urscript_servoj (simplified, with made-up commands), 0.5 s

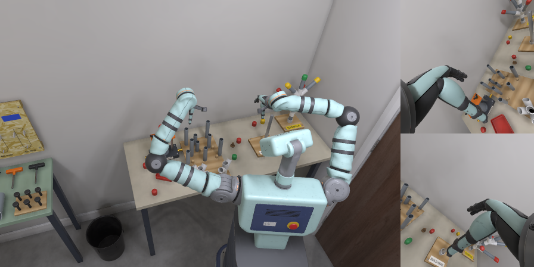R joints 143 43 -84 97 116 -89 101, 458 70 455, 19 5 -98, 94 26 20, 81, tips 13 -10 103, 18 89 104, 3 90 105. L joints 11 107 47 104 144 -119 69, 384 401 458, 0 0 -100, -100 0 0, 81, tips 13 10 103, 18 -89 104, 3 -90 105. Torso joints 206. Base. Camera -660 337 1417, 69 1 -72, 5 -100 3
right: servoj([2.5024, 0.7490, -1.4594, 1.6994, 2.0210, -1.5446, 1.7667])
right: rq_move(0)
right: set_thumb([0.013, -0.010, 0.103])
right: set_index([0.018, 0.089, 0.104])
right: set_middle([0.003, 0.090, 0.105])
left: servoj([0.1905, 1.8706, 0.8245, 1.8080, 2.5205, -2.0847, 1.1994])
left: rq_move(0)
left: set_thumb([0.013, 0.010, 0.103])
left: set_index([0.018, -0.089, 0.104])
left: set_middle([0.003, -0.090, 0.105])
set_torso([0.206])
set_base([0.000, 0.000, 0.0000])

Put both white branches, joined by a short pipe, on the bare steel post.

right: servoj([2.5273, 0.7725, -1.4675, 1.6715, 2.3326, -1.8307, 2.0055])
left: servoj([0.1902, 1.8706, 0.8240, 1.8079, 2.5195, -2.0837, 1.1984])
